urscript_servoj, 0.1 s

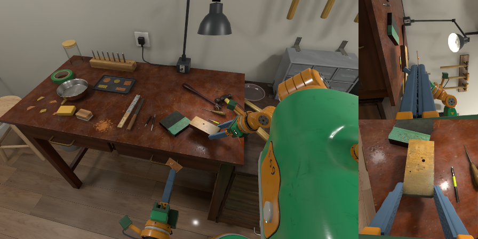R joints -48 -10 41 137 -148 53 -13, 219 -340 53, 60 -26 -76, -41 -91 0, 52. L joints 19 13 -41 65 -57 61 -20, 327 -98 115, 1 -100 0, 0 0 100, 0. Torso joints 796. Camera 234 168 644, 17 -67 -73, -97 -23 -2
servoj([-0.8375, -0.1793, 0.7150, 2.3992, -2.5761, 0.9241, -0.2339]) # right
rq_move(91) # right
servoj([0.3391, 0.2258, -0.7124, 1.1264, -0.9992, 1.0631, -0.3439]) # left
rq_move(255) # left
set_torso([0.796])

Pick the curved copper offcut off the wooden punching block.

servoj([-0.9031, -0.1888, 0.7122, 2.3187, -2.4979, 0.8025, -0.3047]) # right
rq_move(122) # right
servoj([0.3417, 0.2293, -0.7159, 1.1332, -1.0047, 1.0601, -0.3391]) # left
rq_move(254) # left
